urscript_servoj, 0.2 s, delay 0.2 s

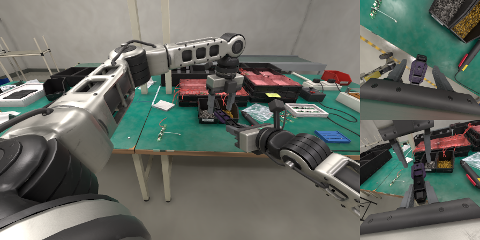R joints 71 4 -81 84 -132 29 25, 493 229 901, 38 85 -36, 91 -41 0, 27. L joints 102 46 -95 71 96 -97 91, 534 316 922, 0 1 -100, 91 -42 0, 67. Torso joints 298. Camera 100 65 1190, 57 61 -56, 73 -68 0
servoj([1.2387, 0.0726, -1.4115, 1.4657, -2.3096, 0.5047, 0.4279]) # right
rq_move(192) # right
servoj([1.7814, 0.7974, -1.6536, 1.2465, 1.6840, -1.6849, 1.5909]) # left
rq_move(100) # left
set_torso([0.298])

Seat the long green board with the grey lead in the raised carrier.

servoj([1.2384, 0.0720, -1.4112, 1.4656, -2.3105, 0.5049, 0.4281]) # right
rq_move(255) # right
servoj([1.8210, 0.7923, -1.6301, 1.0519, 1.6707, -1.7669, 1.3746]) # left
